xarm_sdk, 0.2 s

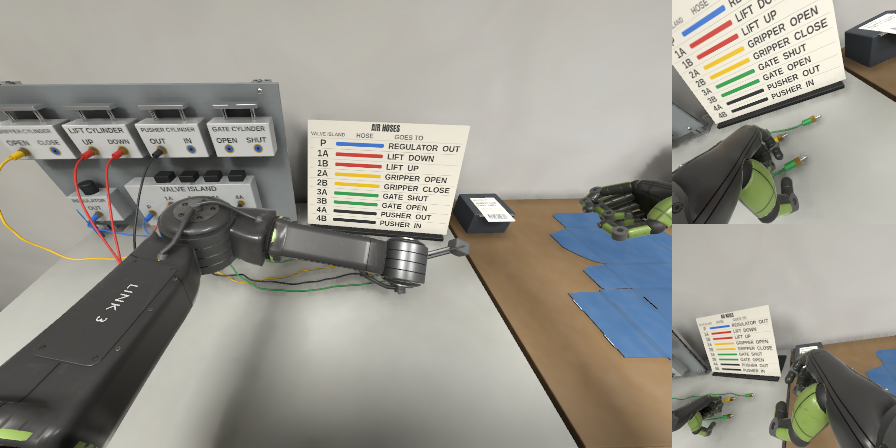R 412 -438 1086, 15 77 -62, 98 -18 1, 15, tips 17 25 106, 17 68 107, 6 43 74, -10 40 66, -21 39 59. L 451 -149 880, 3 -21 -98, -99 -15 1, 15, tips 17 -26 106, 17 -68 107, 7 -44 74, -10 -40 66, -21 -39 60. Base. Camera 106 -5 1344, 76 -1 -65, -2 -100 0
right.set_servo_cartesian([412.1, -438.4, 1086.4, 179.0, -51.5, 80.3])
right.set_gripper_position(134)
right.move_thumb(16.6, 25.5, 105.9)
right.move_index(17.2, 67.8, 107.2)
right.move_middle(6.0, 43.3, 74.1)
right.move_ring(-10.2, 40.2, 66.1)
right.move_little(-21.4, 38.7, 59.3)
left.set_servo_cartesian([451.2, -149.0, 880.1, 179.7, -11.9, -81.4])
left.set_gripper_position(131)
left.move_thumb(16.8, -25.9, 106.1)
left.move_index(17.2, -67.8, 107.3)
left.move_middle(6.6, -43.6, 74.1)
left.move_ring(-9.8, -40.2, 66.0)
left.move_little(-21.0, -38.8, 59.8)
base.move(0.0, 0.0, 0.0)

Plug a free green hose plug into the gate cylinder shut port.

right.set_servo_cartesian([412.1, -438.2, 1086.4, 178.8, -51.5, 80.4])
right.set_gripper_position(136)
right.move_thumb(16.6, 26.0, 105.5)
right.move_index(17.1, 67.6, 107.2)
right.move_middle(6.5, 43.2, 74.6)
right.move_ring(-10.3, 40.1, 66.1)
right.move_little(-21.0, 38.8, 59.3)
left.set_servo_cartesian([453.9, -149.0, 877.2, 179.7, -11.9, -81.3])
left.set_gripper_position(132)
left.move_thumb(17.1, -25.1, 106.1)
left.move_index(17.1, -67.7, 107.3)
left.move_middle(6.6, -43.6, 74.2)
left.move_ring(-9.7, -39.8, 65.3)
left.move_little(-20.7, -38.7, 59.8)
